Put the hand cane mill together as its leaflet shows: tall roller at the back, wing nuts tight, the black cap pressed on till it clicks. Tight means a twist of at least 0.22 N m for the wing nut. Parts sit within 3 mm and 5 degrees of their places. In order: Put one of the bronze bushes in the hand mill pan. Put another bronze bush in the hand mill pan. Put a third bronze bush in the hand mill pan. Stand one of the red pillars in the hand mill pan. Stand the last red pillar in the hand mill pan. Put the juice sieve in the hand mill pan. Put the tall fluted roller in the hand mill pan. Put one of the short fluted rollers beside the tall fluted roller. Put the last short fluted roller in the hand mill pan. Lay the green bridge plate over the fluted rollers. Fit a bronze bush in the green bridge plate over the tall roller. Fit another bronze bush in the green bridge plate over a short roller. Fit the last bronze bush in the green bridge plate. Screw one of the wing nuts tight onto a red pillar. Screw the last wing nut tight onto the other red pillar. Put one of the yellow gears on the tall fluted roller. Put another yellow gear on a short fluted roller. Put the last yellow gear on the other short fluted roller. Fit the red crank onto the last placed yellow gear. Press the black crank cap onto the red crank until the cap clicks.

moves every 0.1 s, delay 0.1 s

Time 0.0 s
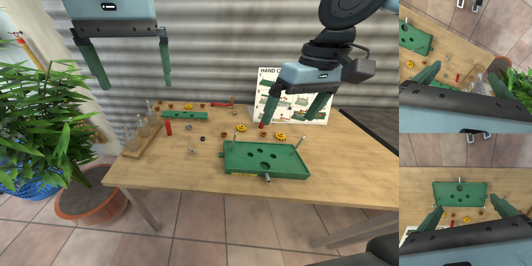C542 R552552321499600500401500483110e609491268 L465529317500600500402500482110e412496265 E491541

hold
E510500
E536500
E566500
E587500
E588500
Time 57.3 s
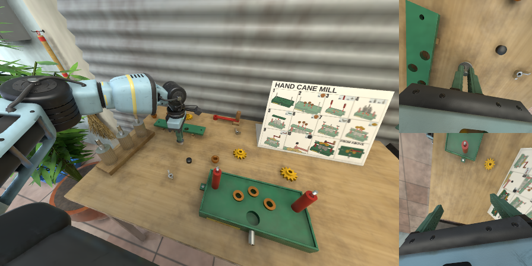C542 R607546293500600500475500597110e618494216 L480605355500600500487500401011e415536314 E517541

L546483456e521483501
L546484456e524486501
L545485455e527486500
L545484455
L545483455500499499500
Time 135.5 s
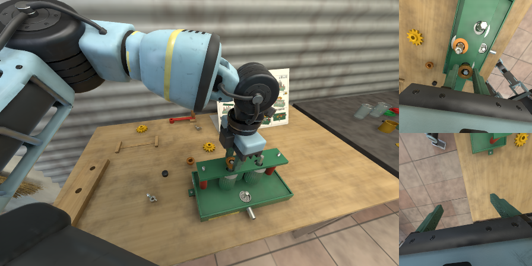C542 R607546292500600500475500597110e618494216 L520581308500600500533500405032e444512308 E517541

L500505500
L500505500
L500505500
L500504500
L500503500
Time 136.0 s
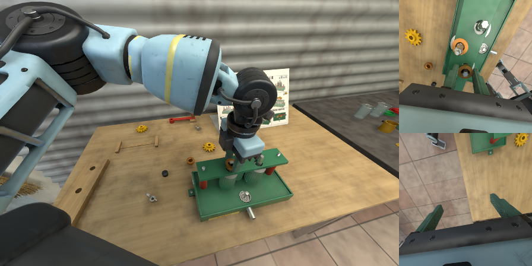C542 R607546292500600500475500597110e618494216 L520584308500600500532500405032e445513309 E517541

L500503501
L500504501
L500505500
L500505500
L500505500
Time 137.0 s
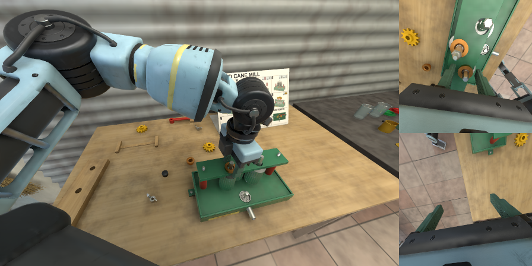C542 R607546292500600500475500597110e618494216 L520587308500600500533500405046e445515309 E517541

hold
L499481501e497489496
L495466505500500500504e490483494
L480471518e476489498
L463488532e464500503
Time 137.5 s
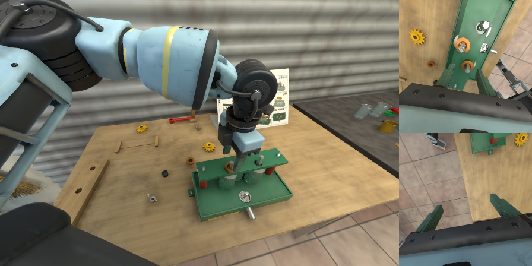C542 R607546293500600500475500597110e618494216 L516578312500600500533500405050e440510308 E517541

L457508539e460508505
L458526538
L465539532
L471548526
L475553522
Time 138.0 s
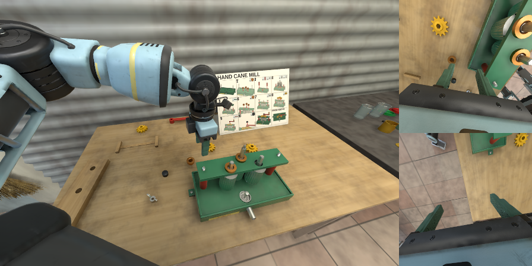C542 R607546292500600500475500597110e618494216 L495592330500600500532500405050e422520311 E517541

L478553520
L484544515e495519504
L490530509e496512502
L496514504
L499504501
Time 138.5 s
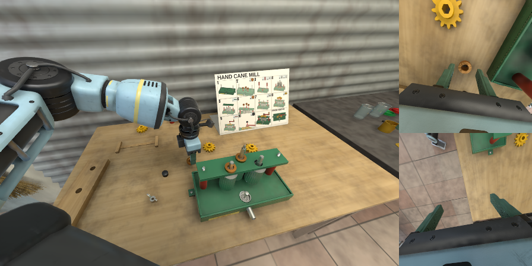C542 R607546293500600500475500597110e618494216 L487613336500600500533500405050e419531313 E517541

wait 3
L500500500
hold
hold
L500505500
L500510500
L500511500
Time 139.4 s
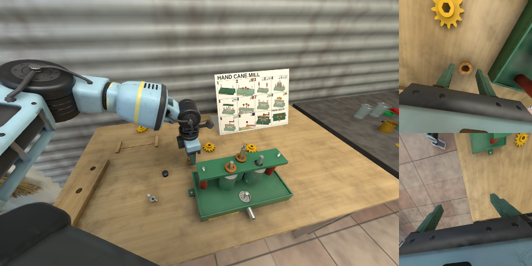C542 R607546293500600500475500597110e618494216 L487615336500600500532500405050e419532314 E517541

L500509500
L501505500
hold
L500500500
L499500500500500500460
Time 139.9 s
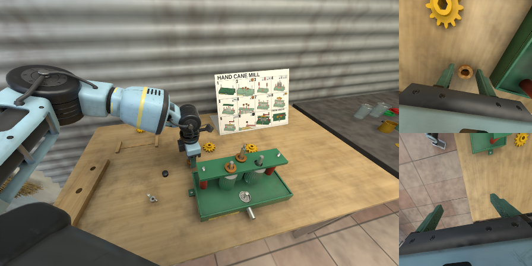C542 R607546293500600500475500597110e618494216 L488618336500600500532500405050e420533314 E517541

L500500500500500500460
L500500500500500500460
L500500500500500500465
hold
hold
L504485498
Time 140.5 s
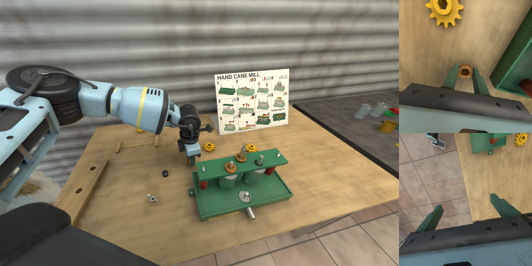C542 R607546293500600500475500597110e618494216 L488618336500600500532500405033e420533314 E517541

L511469495
L521458491
L529455487e521477497
L533453486e526473495
L533453486500501500500
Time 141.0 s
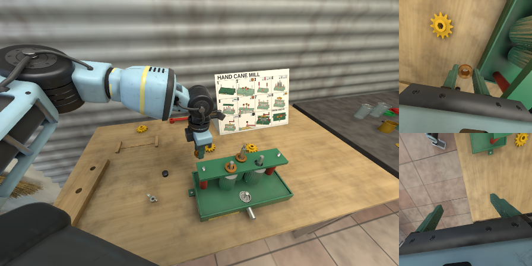C542 R607546292500600500475501597110e618494216 L500596331500600500533500405033e427522312 E517541

L533453486
L533453486
L534454485
L536456484
L541466482500501500500
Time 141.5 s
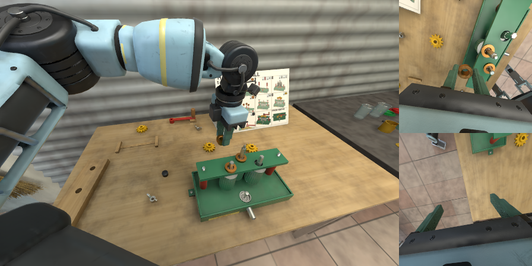C542 R607546292500600500475500597110e618494216 L519570324500600500532500405033e443511308 E517541

L547480480e545492486
L548499480e547500486
L545514481e543508488
L531522487
L516520494
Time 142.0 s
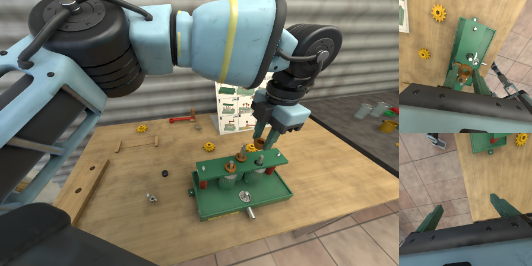C542 R607546292500600500475500597110e617494216 L542570314499600500531500405033e466512302 E517541

L505513498
hold
L499500500500501500500
hold
hold
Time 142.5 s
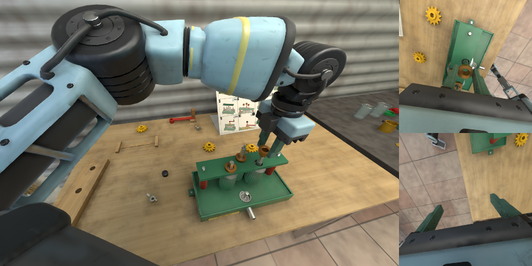C542 R607546292500600500475500597110e618494216 L543574314500600500530500405033e467514302 E517541

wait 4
L500502500
L500505500
L500510500
L500513500
L500514500
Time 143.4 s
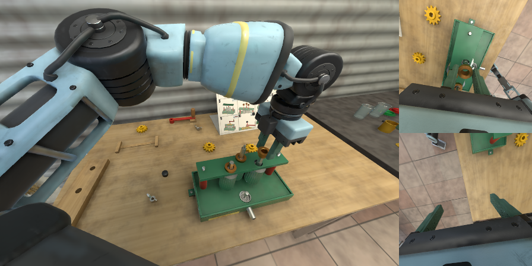C542 R607546292500600500475500597110e618494216 L543578314500600500530500405033e467516303 E517541

L500512500
L500507500
hold
hold
L500500500
L500502500
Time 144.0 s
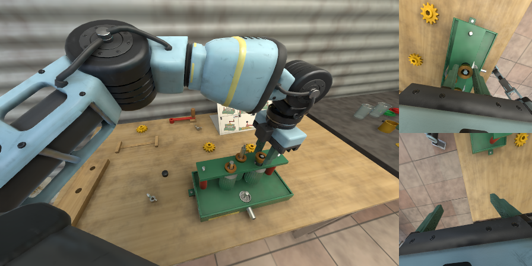C542 R607546292500600500475500597110e618494216 L543581314500600500530500405033e467517304 E517541

L500505500
L500505500
L500505499
L499505499
L499504500
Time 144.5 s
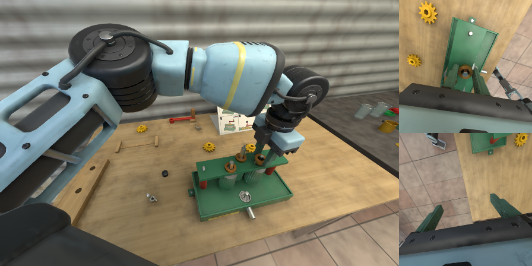C542 R607546292500600500475500597110e618494216 L543584313500600500530500405033e467518304 E517541

L499504500
L500505500
L500506500
L500506500
L500505500
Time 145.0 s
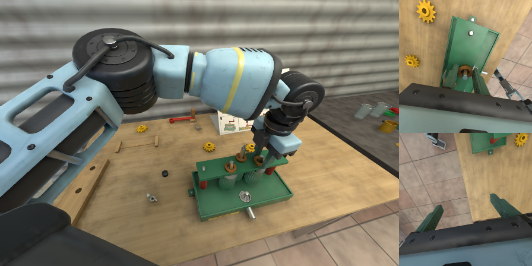C542 R607546292500600500475500597110e618494216 L543587313500600500530500405033e467520305 E517541

L500503500500500500513
hold
hold
hold
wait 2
L500484500
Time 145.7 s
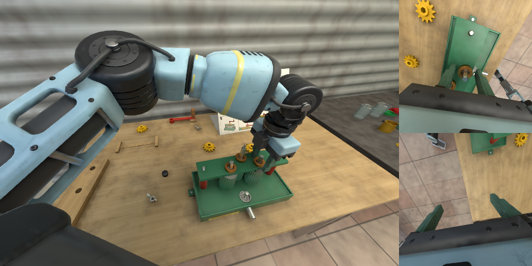C542 R607546292500600500475500597110e618494216 L543587313500600500530500405046e467520305 E517541

L499466500500499500514
L493453499500497500500
L484451497500494500500e483471494
L466468494500490500500e465473501
L449492491500488500500e449480507
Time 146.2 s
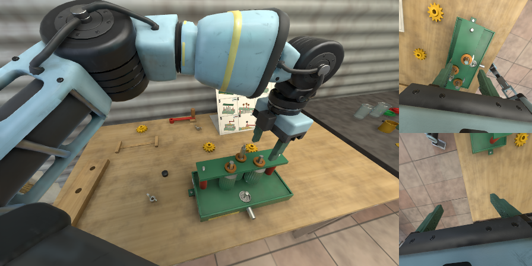C542 R607546293500600500475500597110e618494216 L535567312500600500539500408060e458508303 E517541

L442509491499487500500
L441516491499487500500
L443520491500487500500
L444522490500487500500
L444523490499487501500e447511502
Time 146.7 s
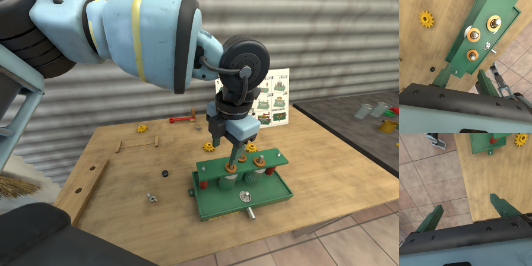C542 R607546292500600500475500597110e618494216 L504575306501600501560500420060e428505305 E517541

L444524490499487501500e448517501
L447529491500488501500
L451534492500488500500
L455539492499487500500
L457543493499487500500
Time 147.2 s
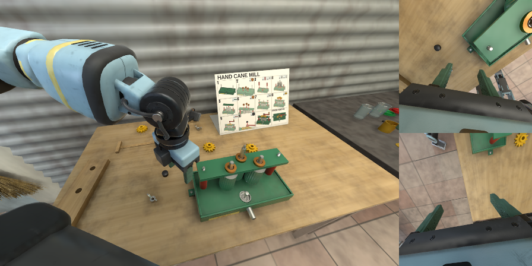C542 R607546292500600500475500597110e618494216 L476592301501600500578500437060e401516303 E517541

L459543493500488500500
L462541494500488501500e467534492
L472533495500491501500
L483523497500495500500
L492512499
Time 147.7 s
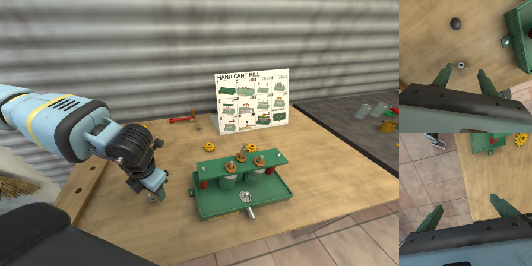C542 R607546292500600500475500597110e618494216 L459610297500600500588500452060e386531299 E517541

L498504499500499500500
hold
hold
hold
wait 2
L500506501
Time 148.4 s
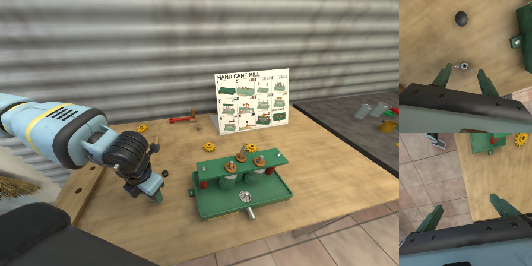C542 R607546292500600500475500597110e618494216 L458612297500600500588500453060e385531299 E517541

L499513502
L499514501500501501500
L500511500
L500507500
hold
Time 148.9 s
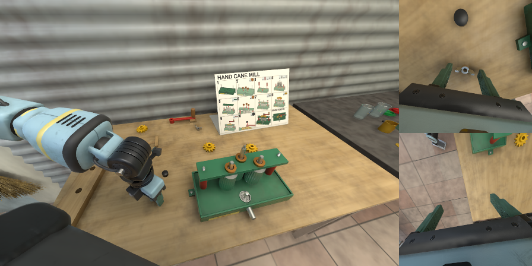C542 R607546292500600500475500597110e618494216 L458618297499600500588500452060e387534300 E517541

hold
L500500500500500499460
L500500500500500500460
L500500500500500500460
L500500500500500500460
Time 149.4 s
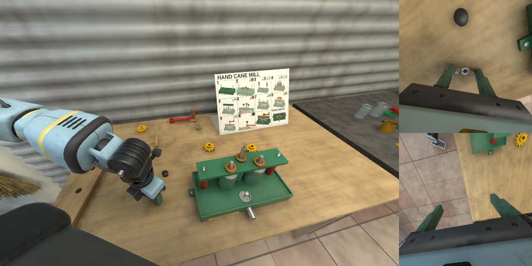C542 R607546292500600500475500597110e618494216 L458618298500600500588500452043e386534300 E517541

L500500500500500500490
L500500500500500500490
L500500500500500500490
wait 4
L505486500500499500500
L512472501500497500500e509483502
L523463503500495500500e519475506
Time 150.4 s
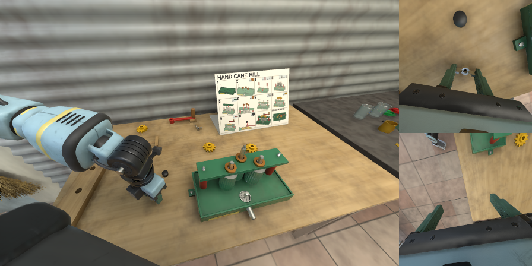C542 R607546293500600500475500597110e618494216 L460613298500600500589500454043e388531301 E517541

L533460505500493500500e529474510
L538457505500492500500e533471509
L537458505500492500500
L537458505500491500500
L538459505500491500500
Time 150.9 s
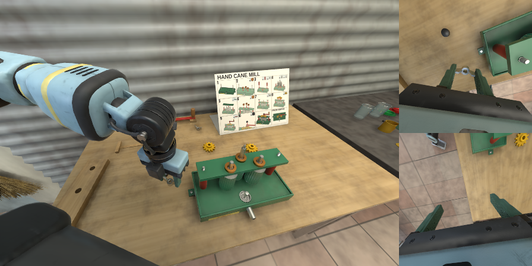C542 R607546292500600500475500597110e618494216 L480589301500600500595500468043e405516305 E517541

L542465505500492500500
L542475506500493500500
L532492505500495500500e531492503
L520505503500497499500e520497502
L508507501e508502502
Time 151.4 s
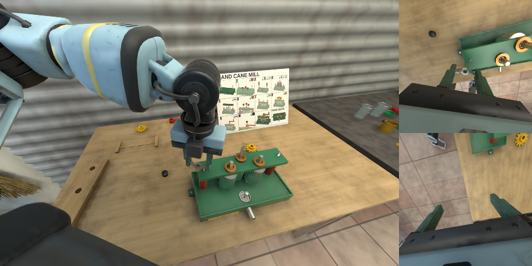C542 R607546293500600500475500597110e618494216 L498580304499600500598500480043e422510307 E517541

Le501502501
hold
hold
hold
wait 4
L501500502
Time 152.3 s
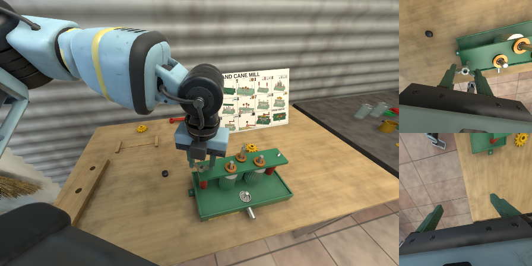C542 R607546292500600500475500597110e618494216 L498580304500600500598500480043e423510307 E517541

L502501504
L503501504
L503500505
L503500505
L502501505
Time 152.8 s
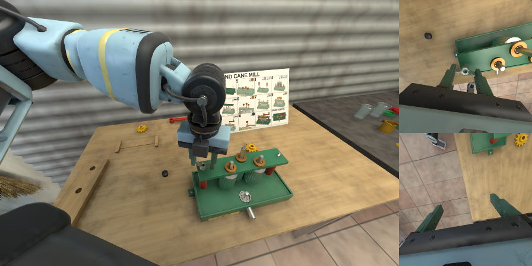C542 R607546292500600500475500597110e618494216 L500581306500600500598500480043e424511308 E517541

L501502503
L500503501
L500503500
L500503500
L500504500
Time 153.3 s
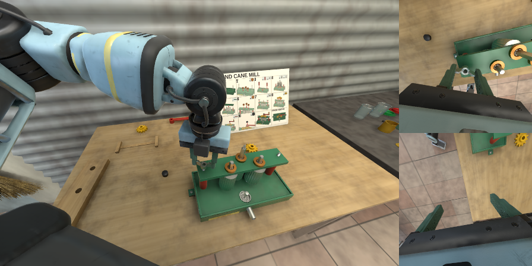C542 R607546292500600500475500597110e618494216 L500582307500600500598500480043e424512308 E517541

L500505500
L500507500
L500506500
L500500500
hold
hold
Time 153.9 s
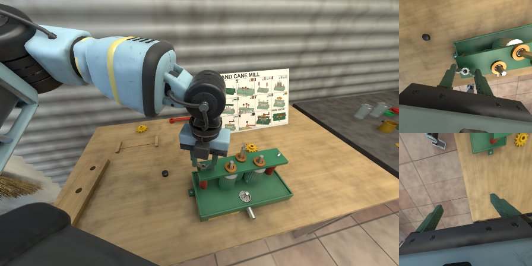C542 R607546292500600500475500597110e618494216 L500584307500600500598500480043e425512309 E517541

hold
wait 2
L500500501500523500500
L500500501500546500500
L500500501500554501500e500510504
L499500501500551501513
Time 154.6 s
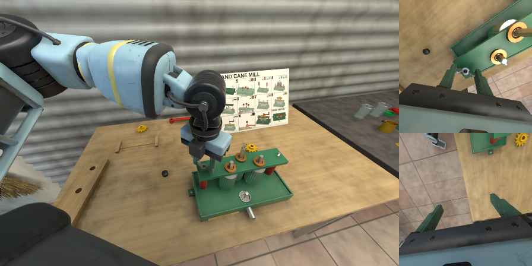C542 R607546292500600500475500597110e618494216 L500584307500600500565500424043e424516310 E517541

L499500501500531500500
L499500502500511500500
hold
L498500499
L487498498
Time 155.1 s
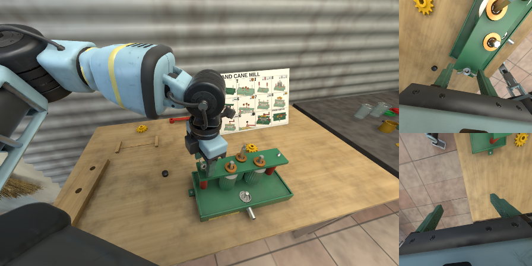C542 R607546292500600500475500597110e618494216 L499584307500600500550500413056e423518311 E517541

L475496501
L475497515
L482498533
L502498542e502502501
L524498535e521499504
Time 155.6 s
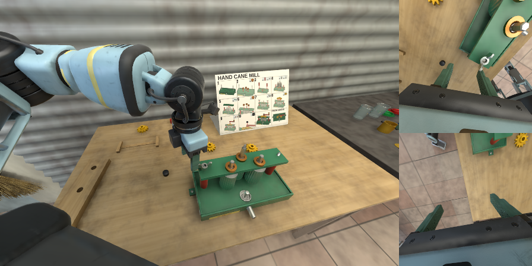C542 R607546292501600500475500597110e618494216 L493583317500600499549499413056e416520309 E517541

L532499509e528497504
L528499489
L512499475
L496500471
L481500481
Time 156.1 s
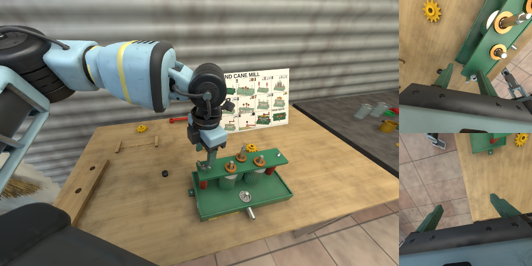C542 R607546292500600500475500597110e618494216 L500583311500600500550500413056e423518310 E517541

L471501496
L475501514
L489501527
L509501528e511502503
L524501518e526497504
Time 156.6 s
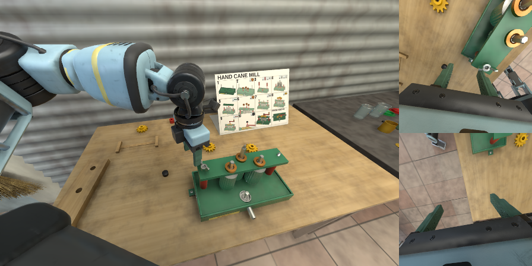C542 R607546292500600500475500597110e618494216 L493583317500600499550499413056e417520310 E517541

L528500499
L522500481
L505500473
L488500474
L475500488
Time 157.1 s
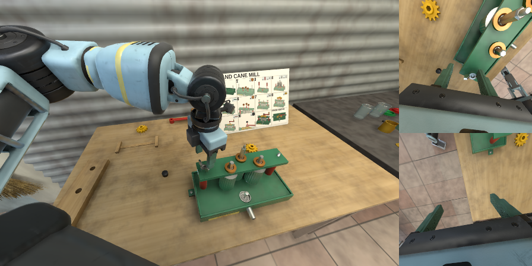C542 R607546292500600500475500597110e618494216 L499583310500600500550500413055e422518310 E517541

L470501505
L482501521
L499500530
L518500524
L529500509e528497504
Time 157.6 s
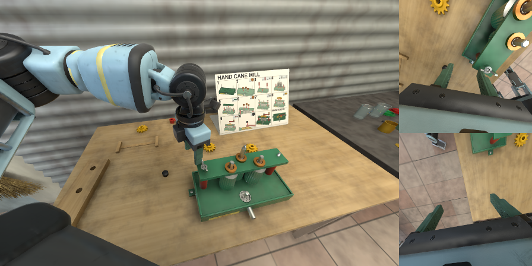C542 R607546292500600500475500597110e618494216 L494583318500600499550499413056e418521311 E517541

L525500489e525492501
L514500475e513493499
L495500472
L479501479
L472501498
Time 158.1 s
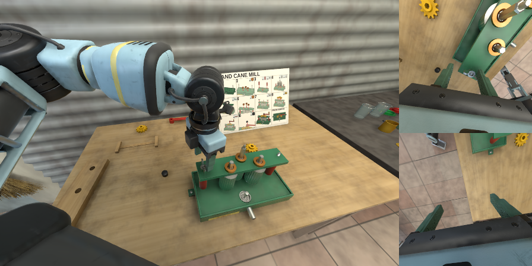C542 R607546292500600500475500597110e617494216 L497583309500600500550500414056e420518310 E517541

L474500516
L491500526
L509501529
L524501515
L530500498e529495503
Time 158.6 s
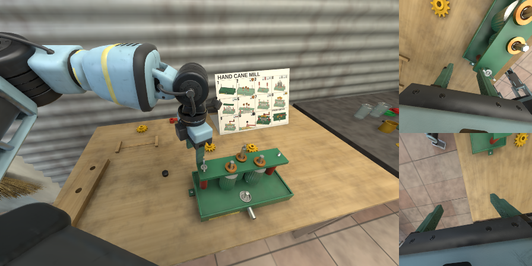C542 R607546292500600500475500597110e618494216 L496584319500600499550499413055e420520311 E517541

L520500480
L504500471
L486500476
L477501480
L488503479
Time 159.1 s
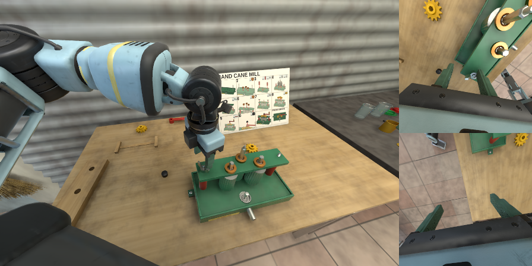C542 R607546292500600499475501597110e617494215 L498583311503600503553501415055e419518309 E517541

L502504478
L504505479
L503505479
hold
hold
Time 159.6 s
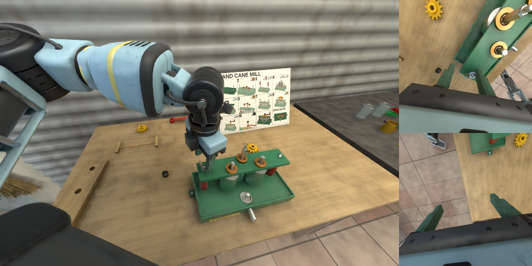C542 R607546292500600499475501597110e618494215 L500583311501600504553503415049e423517309 E517541

hold
L501505479495484501500
L501505479495464500500e504493498
L504505480496457499500
L507505482496456498500
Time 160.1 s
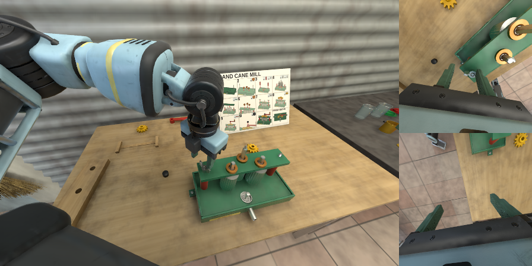C542 R607546292501600499475501597110e619494215 L499583310500600504584502446054e425514309 E517541

L507505485496455499500
L501501498498454499500e501491496
L498501502499454499500
L499500501499457499500
L501499499500474499500
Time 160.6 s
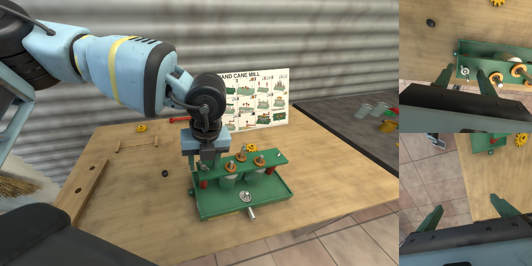C542 R607546292500600500475500597110e618494216 L500585307500600500596500528056e426510307 E517541

L500499499500491500500
hold
L500501501500500500473
hold
L500500500
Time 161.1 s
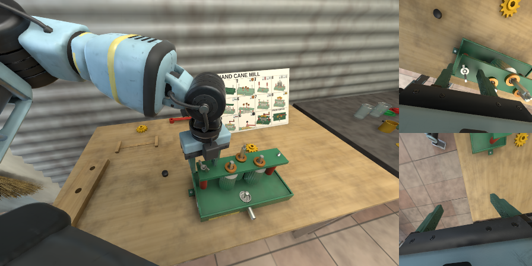C542 R607546292500600500475500597110e618494216 L500585307500600500593500536040e426510307 E517541

hold
L500500500500502500500
L500500500500511500500
L500500500500520500500
L500500500500522500500
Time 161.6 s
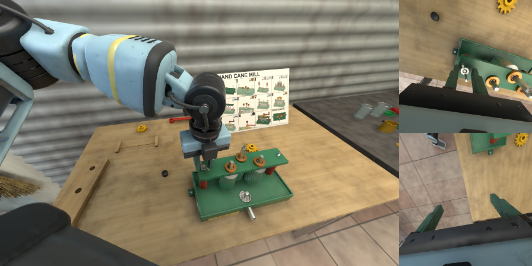C542 R607546292500600500475500597110e618494216 L500585307500600500599500516029e425511308 E517541

L500500500500520500500
L500500500500512500500
hold
hold
L500500500500514501500e501499500
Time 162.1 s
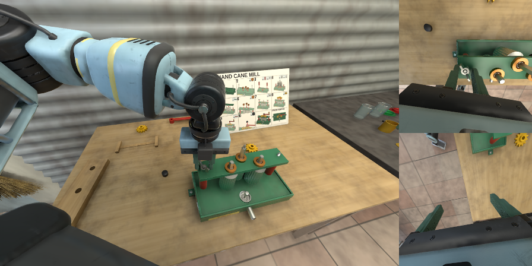C542 R607546292500600500475500597110e618494216 L500585307500600500600500502029e425512309 E517541

L500500500500527501500
L501500501500531500500
L500500500500495500500
hold
hold
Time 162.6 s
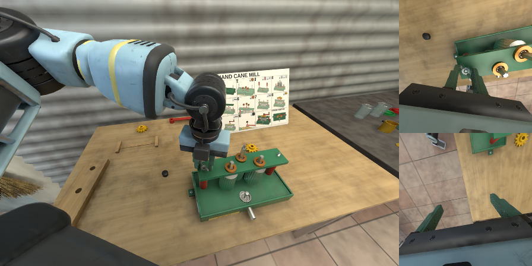C542 R607546292500600500475500597110e618494216 L500585307499600500599501487029e425513309 E517541

hold
hold
L500500501500504500500
L501500501500507499500
L501500501500506499500
hold
